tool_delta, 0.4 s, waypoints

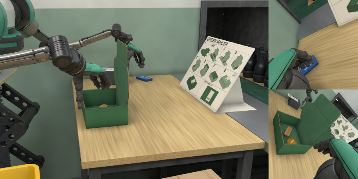R -135 291 907, 10 96 24, 41 -26 87, 96, tips 15 -12 123, 21 106 124, 4 107 125, -13 107 121, -27 101 104. L 4 360 1621, -1 100 -1, -84 -1 -55, 76, tips 14 -1 125, 21 -92 126, 4 -92 126, -13 -93 121, -27 -92 108. Base. Camera 1211, 0 29 96, 100 0 0

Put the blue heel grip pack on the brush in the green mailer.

R500500500t500500500i500501500m500500500r500500500l499503498 L450391517501499488499t500500500i500500500m500500499r500500500l500498499 B500500500
